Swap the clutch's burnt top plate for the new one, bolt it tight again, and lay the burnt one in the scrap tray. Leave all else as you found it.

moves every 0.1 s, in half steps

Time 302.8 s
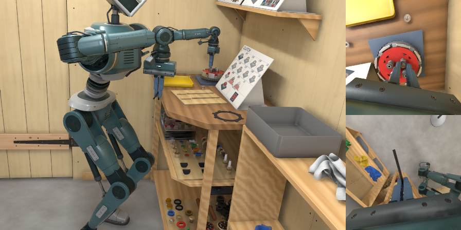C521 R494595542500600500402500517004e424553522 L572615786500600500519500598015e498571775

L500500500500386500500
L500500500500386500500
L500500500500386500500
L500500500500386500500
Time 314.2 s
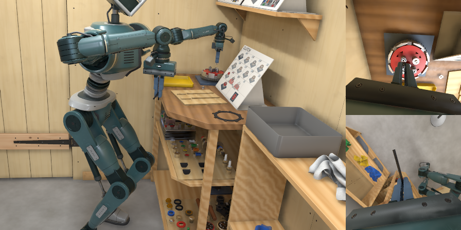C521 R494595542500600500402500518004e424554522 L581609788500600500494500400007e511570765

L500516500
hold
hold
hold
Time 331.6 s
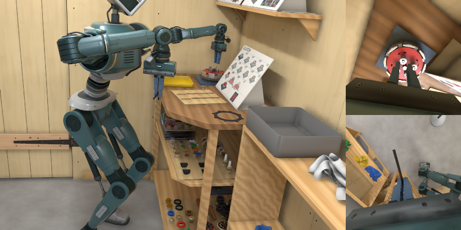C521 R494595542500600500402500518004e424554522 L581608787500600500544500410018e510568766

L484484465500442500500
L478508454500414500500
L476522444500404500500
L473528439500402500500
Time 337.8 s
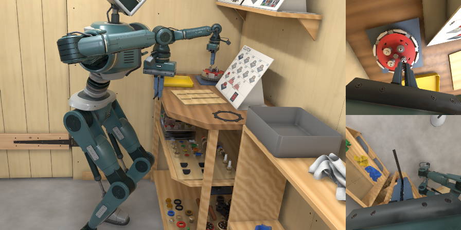C521 R494595542500600500402500518004e424554522 L572610777500600500469499405008e500572774

L500516500
hold
hold
hold
L500506500500494500500
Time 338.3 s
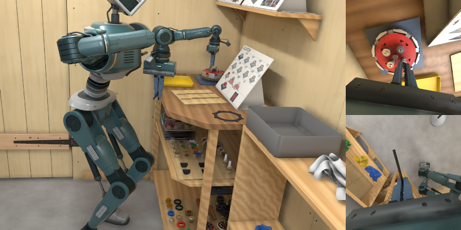C521 R494595542500600500402500518004e424554522 L572612777500600500469500405008e499572774

L501514498500488500500
L501520498
L502518501501496498500
hold
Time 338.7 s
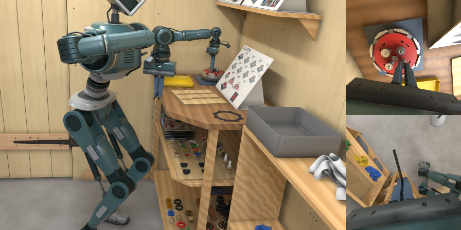C521 R494595542500600500402500518004e424554522 L573615777500600500474500403008e499572774

L500502500500500500500
hold
hold
L500500500500546500500e498492504
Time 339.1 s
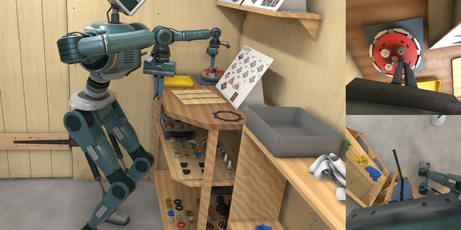C521 R494595542500600500402500518004e424554522 L573615776500600500471500404008e499572774

L500500500500592500500
L500500500500612500500
L500500500500614500500
L502500501501614498500
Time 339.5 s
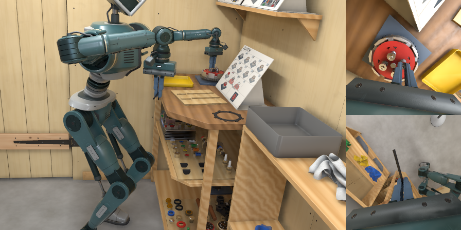C521 R494595542500600500402500518004e424554522 L572615776500600500411500455008e499572775

L501500503501612498500
L501500503501612498500
L501500503500614500500
L502500501500614500500
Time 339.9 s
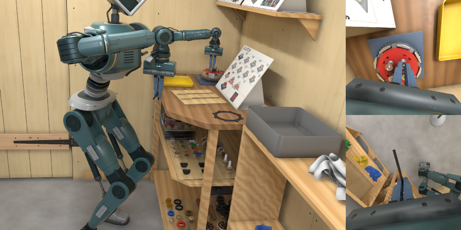C521 R494595542500600500402500518004e424554522 L572615776499600500407499536008e499572775

L504500502499612497500
L504500502499614497500
L504500502499614497500
L504500502501614498500
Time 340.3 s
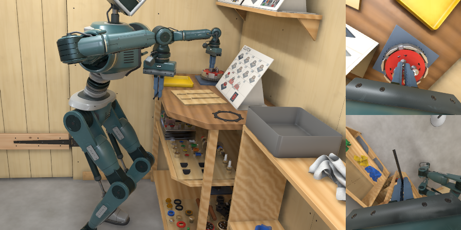C521 R494595542500600500402500517004e424554522 L572615776499600500464500593008e499572774

L504500502499612497500
L504500502499612497500
L504500500499614497500
L504500500499614497500
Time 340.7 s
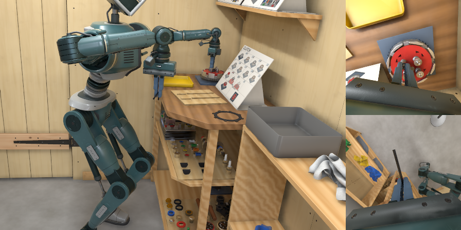C521 R494595542500600500402500518004e424554522 L572615777499600500545500589008e499572775

L504500500499614497500
L504500500499614497500
L503500499499614497500e498494504
L503500499499612497500
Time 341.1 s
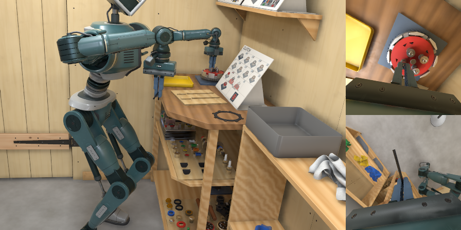C521 R494595542500600500402500518004e424554522 L572615777500600500596500527008e498572775

L503500499498612499500
L503500499500614500500
L503500499500614500500
L501500498501614498500
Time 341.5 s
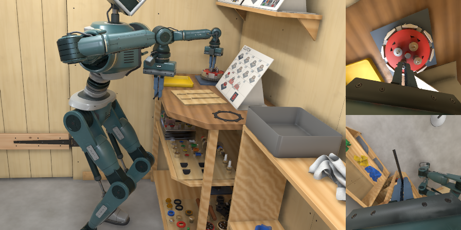C521 R494595542500600500402500518004e424554522 L572616777500600500585500447008e498571775

L501500498498614499500
L501500498498614499500
L501500498500606500500
L501500498500566500500
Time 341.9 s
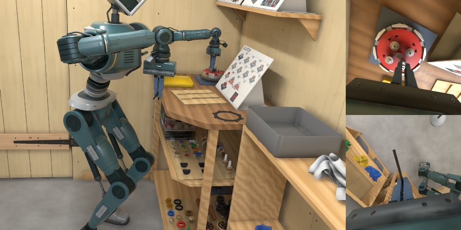C521 R494595542500600500402500518004e424554522 L573616777500600500523500403008e498572775

L500500500500524500500
L500500500500504500500
hold
L500500500500500500510
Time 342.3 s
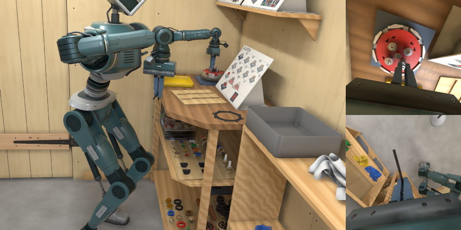C521 R494595542500600500402500518004e424554522 L573616777500600500519500402008e498572775

L500500500500500500508
L500498500500492500500
L500498500500452500500
L500500500500408500500
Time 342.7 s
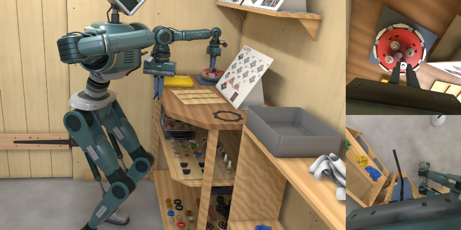C521 R494595542500600500402500518004e424554522 L573615777500600500541500409016e499572775

L500502500500386500500
L500500500500382500500
L500498500500382500500e501494503
L500500500500382500500
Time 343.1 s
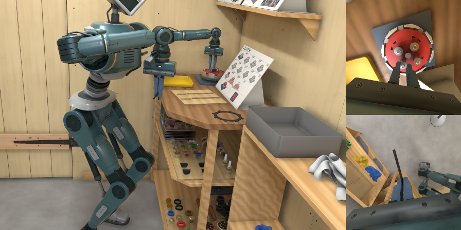C521 R494595542500600500402500517004e424554522 L573615777500600500596500472016e498571775

L500500500500380500500
L500500500499380502500
L500500500499382502500
L500500500500382500500
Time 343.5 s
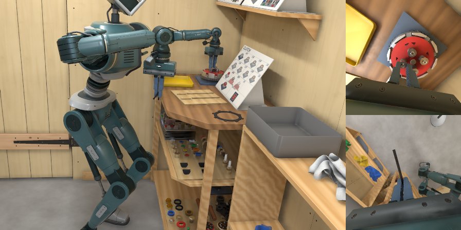C521 R494595542500600500402500518004e424554522 L573615776500600500588500547016e499571774

L500500500502382501500
L500500500502382501500
L500500500500382500500
L500500500500380500500
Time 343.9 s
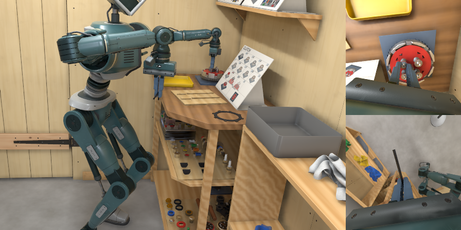C521 R494595542500600500402500518004e424554522 L573615777500600500511500599016e499572774

L500500500500380500500
L500500500500382500500
L499500502500382500500
L500500500500382500500
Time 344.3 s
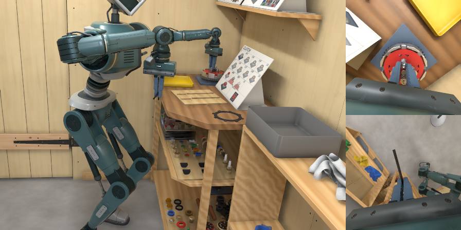C521 R494595542500600500402500518004e424554522 L573615777500600500431500572016e498572775

L500500500500382500500e501494503
L500500500499382502500
L500500500499380502500
L501500498502380501500
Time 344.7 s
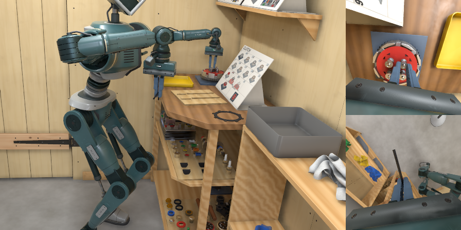C521 R494595542500600500402500518004e424553522 L573615777500600500400500493016e498572775

L500500500502382501500
L500500500500390500500
L500500500500430500500
L500500500500474500500
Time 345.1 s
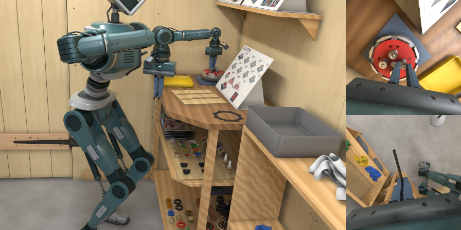C521 R494595542500600500402500518004e424553522 L573615777500600500424500435016e498572775

hold
hold
L500500500500500500484
hold
hold
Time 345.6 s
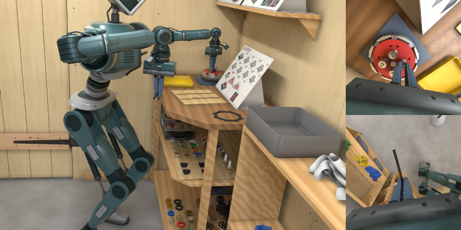C521 R494595542500600500402500518004e424553522 L572615776500600500424500435009e498572775

hold
L502502501500508500500
L502502501500548500500
L502502501500592500500
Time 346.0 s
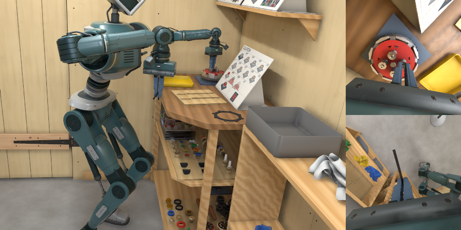C521 R494595542500600500402500518004e424553522 L572615776500600500416500446008e499572774

L502502501498616499500
L502502501498620499500
L502502501501620498500
L502502501501620498500
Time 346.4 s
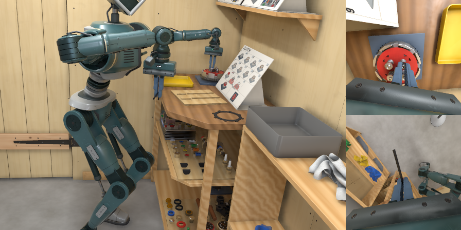C521 R494595542500600500402500518004e424553522 L572615776499600500404499527008e499572774

L502502501499620497500
L504502502499620497500
L504502502501620498500
L504502502501620498500
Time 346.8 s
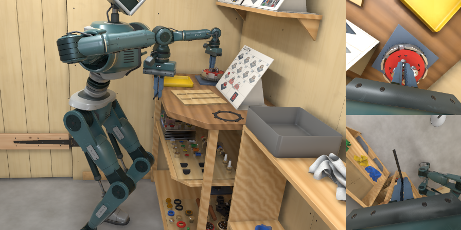C521 R494595542500600500402500518004e424553522 L572615776500600500459500591008e498572775

L504502502501622498500
Re500502500 L504502502499620497500e499492502
L504502500498620499500
L504502500498620499500
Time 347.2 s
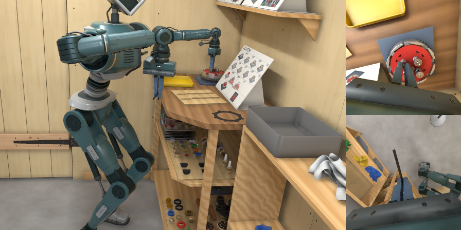C521 R494595542500600500402500517004e424554522 L572616777499600500544500590008e498571775

L503502499501620498500
L503502499499620497500
L503502499498622499500
L503500499498620499500
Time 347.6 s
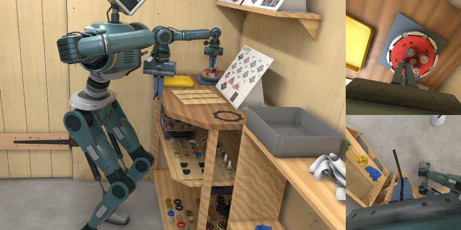C521 R494595542500600500402500518004e424554522 L572616777500600500597500524008e498571775

L503500499500620500500
L503502499501620498500
L503502499499618497500
L501502498498618499500
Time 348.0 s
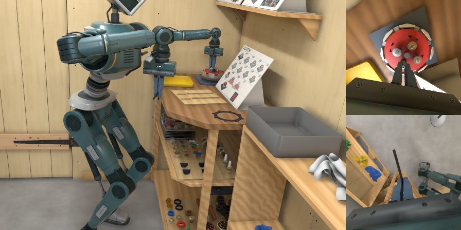C521 R494595542500600500402500518004e424554522 L572616777500600500581500441008e498571775

L501500498500620500500
L501500498500612500500
L501500498500570500500
L500500500500526500500
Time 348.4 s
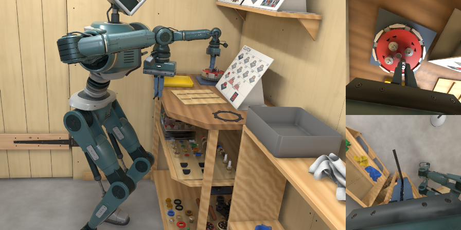C521 R494595542500600500402500518004e424554522 L573616777500600500521500402008e498572775

hold
hold
L500500500500500500510
L500498500500492500508
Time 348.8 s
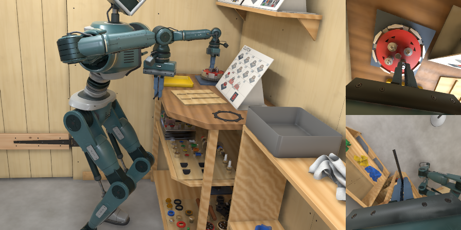C521 R494595542500600500402500518004e424554522 L573616777500600500518500402012e498572775

L500498500500454500500
L500500500500412500500
L500502500500390500500
L500500500500386500500
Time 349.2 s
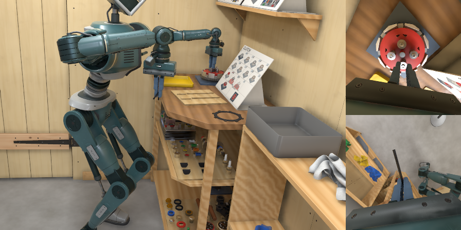C521 R494595542500600500402500518004e424554522 L573616777500600500566500425016e498572775

L500500500499386502500
L500500500499386502500e502494501
L500500500500386500500
L499500502500386500500
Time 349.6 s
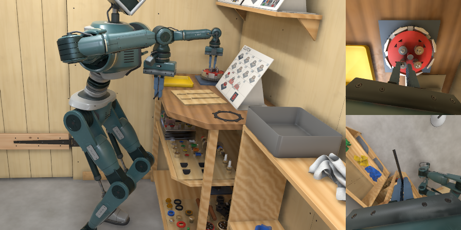C521 R494595542500600500402500518004e424553522 L573615776500600500599500489016e498571775

L500500500500386500500
L500500500502386501500
L500500500502386501500
L500500500500386500500
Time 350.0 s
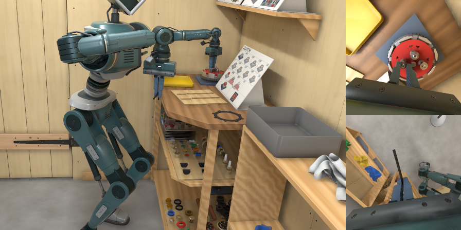C521 R494595542500600500402500518004e424553522 L573616777500600500575500566016e498571775

L500500500500386500500
L500500500500386500500
L500500500500386500500
L500500500500386500500
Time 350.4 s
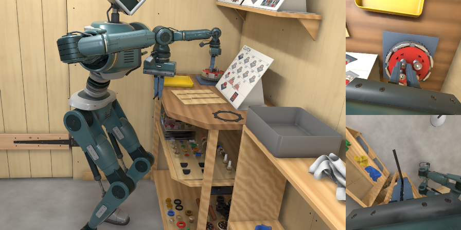C521 R494595542500600500402500518004e424553522 L573616777500600500490500600016e498572775

L500500500500386500500
L500500500500386500500
L500500500500388500500
L500500500499394502500
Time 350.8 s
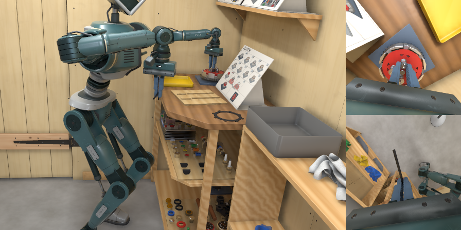C521 R494595542500600500402500518004e424553522 L573615777500600500420500560016e498572775

L500500500499432502500
hold
hold
hold
L500500500500500500484
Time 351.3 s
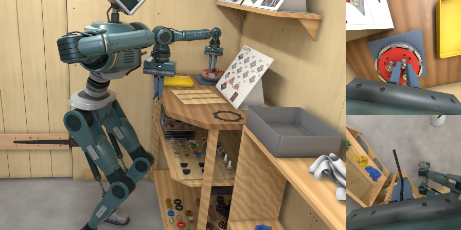C521 R494595542500600500402500518004e424553522 L573615777500600500406500533016e499572774

hold
L500502500
hold
hold
hold
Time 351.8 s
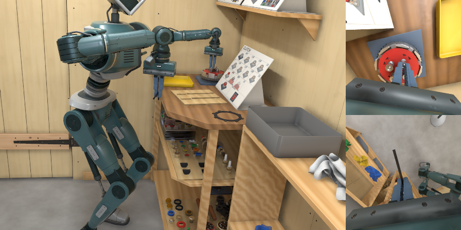C521 R494595542500600500402500518004e424553522 L572615777500600500406500533008e499572774

L503502499501526498500
L503502499501570498500
L503502499500602500500
L502502501500612500500
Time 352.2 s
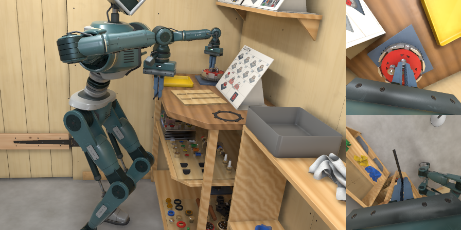C521 R494595542500600500402500518004e424553522 L572615777500600500428500569008e499572774

L502502501498614499500
L502502501498614499500
L503502499499616497500
L502502501499616497500
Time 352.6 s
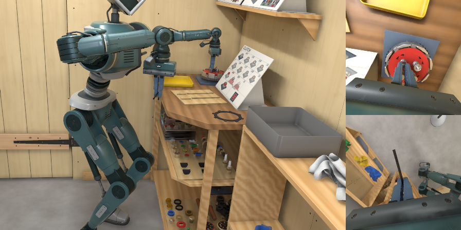C521 R494595542500600500402500518004e424553522 L572615777500600500503500600008e499572774

L502502501501616498500
L502502501500614500500
L502502501500614500500
L502502501498614499500
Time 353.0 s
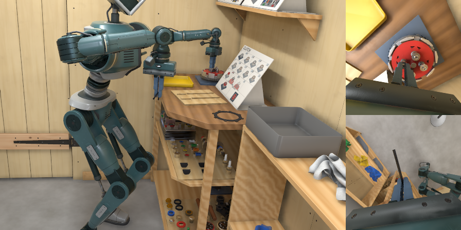C521 R494595542500600500402500518004e424553522 L572616777500600500577500564008e499572774

L502502501498614499500
L502502501499614497500
L502502501501614498500
L502502501500614500500
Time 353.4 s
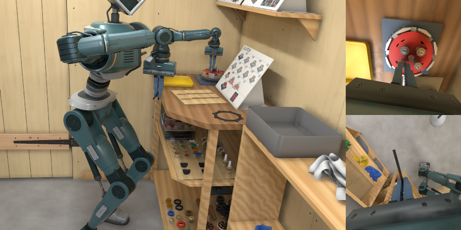C521 R494595542500600500402500518004e424553522 L572616777500600500599500486008e498572775

L502502501500614500500
L502502501500614500500
L502502501499616497500
L502502501499616497500
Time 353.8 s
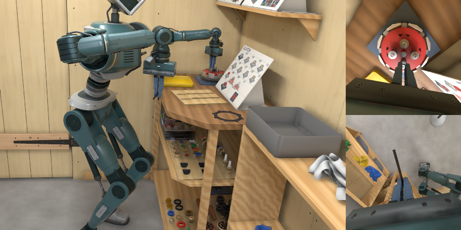C521 R494595542500600500402500518004e424553522 L572616777500600500556500417008e498572774

L502502501500590500500
L502502501500544500500
hold
hold
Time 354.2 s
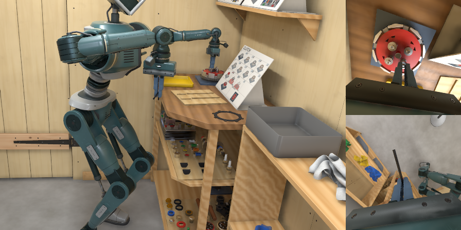C521 R494595542500600500402500518004e424553522 L572616777500600500518500402008e499572774

E498500
E483500
E455500
E420500
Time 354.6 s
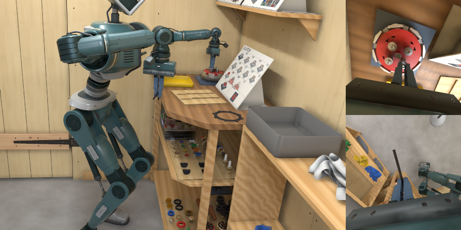C521 R494595542500600500402500518004e424553522 L572616777500600500518500402008e499572774

E389500
E368500
E359500
L502502500 E365500
